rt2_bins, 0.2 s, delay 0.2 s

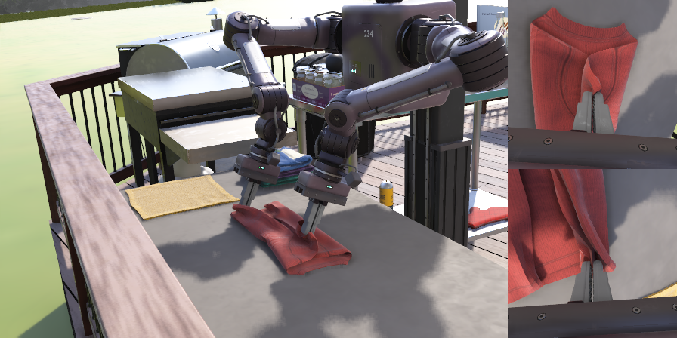R 491 -19 835, 42 0 -91, 91 0 42, 2. L 448 251 854, 41 0 -91, 91 -1 41, 2. Base. Camera 991 1312 1375, -35 -89 -30, -92 39 -7

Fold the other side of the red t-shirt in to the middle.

0 135 128 131 128 135 128 254 141 128 137 129 136 128 255 128 128 128
